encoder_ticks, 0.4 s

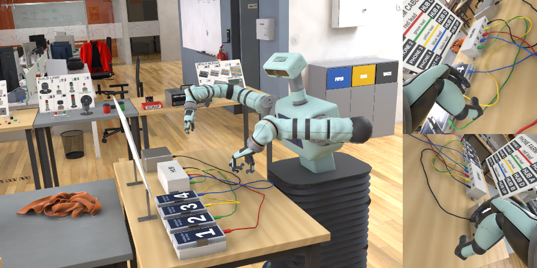R joints 79 91 -53 105 135 -72 -3, 523 -283 128, 0 0 -100, 58 81 0, 25, tips 13 13 91, 13 65 92, 5 36 62. L joints 77 105 -55 114 127 -61 12, 495 328 131, 0 -1 -100, -82 58 0, 14, tips 14 -21 91, 14 -58 92, 5 -36 62. Torso joints 162. Base. Camera 1006 1642 696, -26 -92 -28, -96 28 -5
2947,3088,1442,3239,3582,1233,2017,25,13,13,91,13,65,92,5,36,62,2922,3244,1418,3348,3492,1350,2179,14,14,-21,91,14,-58,92,5,-36,62,162,0,0,2048

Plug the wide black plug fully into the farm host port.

done
